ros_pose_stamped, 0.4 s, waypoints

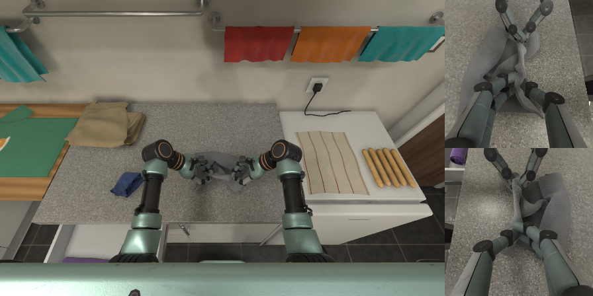R 461 -51 217, 7 60 -80, 100 0 9, 0, tips 0 -7 146, 12 -2 146, -12 8 148. L 461 53 219, 7 -60 -79, -100 1 -10, 0, tips 0 8 147, 12 -8 148, -12 -7 148. Base. Head 0 56. Camera 124 0 911, 56 0 -83, 0 -100 0
right_pose: {position: {x: 0.4608, y: -0.0515, z: 0.2173}, orientation: {x: -0.660, y: -0.680, z: -0.253, w: 0.194}}
right_gripper: {position: 0.0000}
right_thumb: {thumb_x: 0.0000, thumb_y: -0.0067, thumb_z: 0.1460}
right_index: {index_x: 0.0115, index_y: -0.0023, index_z: 0.1456}
right_middle: {middle_x: -0.0115, middle_y: 0.0076, middle_z: 0.1480}
left_pose: {position: {x: 0.4613, y: 0.0528, z: 0.2190}, orientation: {x: 0.657, y: -0.682, z: 0.256, w: 0.194}}
left_gripper: {position: 0.0000}
left_thumb: {thumb_x: 0.0000, thumb_y: 0.0077, thumb_z: 0.1467}
left_index: {index_x: 0.0115, index_y: -0.0080, index_z: 0.1480}
left_middle: {middle_x: -0.0115, middle_y: -0.0065, middle_z: 0.1481}
base: {forward: 0.0000, left: 0.0000, turn_left: 0.000}
head: {pan: 0.000, tilt: 0.980}

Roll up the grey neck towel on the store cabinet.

right_pose: {position: {x: 0.4628, y: -0.0535, z: 0.2153}, orientation: {x: -0.660, y: -0.679, z: -0.256, w: 0.191}}
right_thumb: {thumb_x: 0.0000, thumb_y: 0.0111, thumb_z: 0.1372}
right_index: {index_x: 0.0115, index_y: -0.0119, index_z: 0.1408}
right_middle: {middle_x: -0.0115, middle_y: -0.0083, middle_z: 0.1410}
left_pose: {position: {x: 0.4633, y: 0.0548, z: 0.2190}, orientation: {x: 0.655, y: -0.683, z: 0.259, w: 0.194}}
left_thumb: {thumb_x: 0.0000, thumb_y: -0.0124, thumb_z: 0.1364}
left_index: {index_x: 0.0115, index_y: 0.0079, index_z: 0.1404}
left_middle: {middle_x: -0.0115, middle_y: 0.0092, middle_z: 0.1404}
base: {forward: -0.0167, left: 0.0000, turn_left: 0.000}
